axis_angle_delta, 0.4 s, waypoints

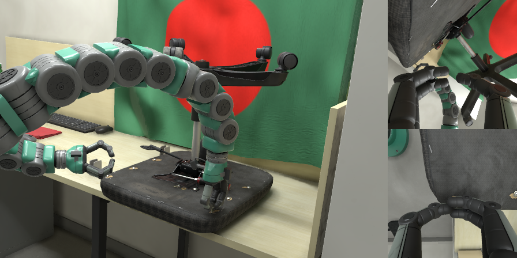R 648 -587 79, 1 0 -100, 99 -14 1, 0, tips 0 -7 126, 12 1 126, -12 3 127. L 681 -235 152, 58 -82 1, 58 42 70, 11, tips 0 15 130, 12 -13 131, -12 -14 131. Camera -406 -932 591, 90 36 -25, 39 -92 7

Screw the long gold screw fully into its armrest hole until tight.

right position: 0.3 0.4 -0.4; rotation: 0.01 0.00 -1.00 54.6; thumb: 0.0 -0.2 0.2; index: 0.0 0.5 0.3; middle: 0.0 0.3 0.2
left position: 0.0 0.0 0.0; rotation: -0.74 0.61 0.27 0.2; gripper: 1.0; thumb: 0.0 0.0 0.0; index: 0.0 0.0 0.0; middle: 0.0 0.0 0.0
